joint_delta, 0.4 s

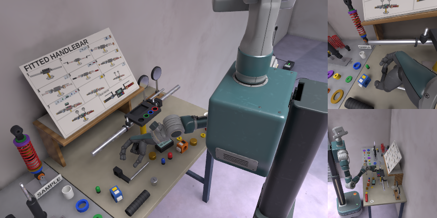R joints 1 31 -39 118 10 -42 79, 439 24 113, 12 73 -67, 98 -18 -2, 49, tips 15 15 124, 24 79 125, 6 79 125, -10 40 66, -22 39 60. Torso joints 769. Base. Camera -35 569 924, 39 -68 -62, -88 -47 -3

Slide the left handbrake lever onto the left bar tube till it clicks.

R549484484371541608473501t500500500i500501500m500500500r500500500l500500500 B500500500
